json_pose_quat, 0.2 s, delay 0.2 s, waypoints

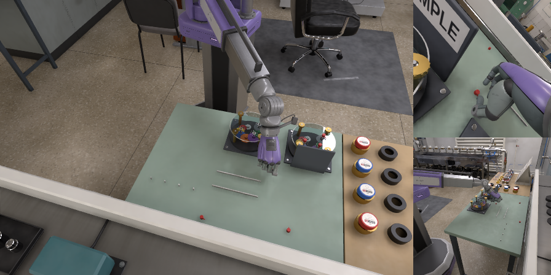R 554 600 18, 0 0 -100, 86 51 0, 13, tips 17 25 104, 17 70 106, 6 36 87, -9 31 79, -19 32 70. Base. Camera 1114 718 852, -52 -37 -77, -54 84 -4
{"arm": {"position": [0.554, 0.600, 0.018], "rotation": [0.001, -0.493, -0.870, 0.001], "gripper": 0.013, "thumb": [0.017, 0.025, 0.104], "index": [0.017, 0.070, 0.106], "middle": [0.006, 0.036, 0.087], "ring": [-0.009, 0.031, 0.079], "little": [-0.019, 0.032, 0.070]}, "base": [0.000, 0.000, 0.000]}

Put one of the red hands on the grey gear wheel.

{"arm": {"position": [0.554, 0.600, 0.015], "rotation": [-0.002, -0.489, -0.872, 0.000], "gripper": 0.007, "thumb": [0.018, 0.030, 0.104], "index": [0.018, 0.065, 0.105], "ring": [-0.009, 0.031, 0.077], "little": [-0.018, 0.033, 0.070]}}
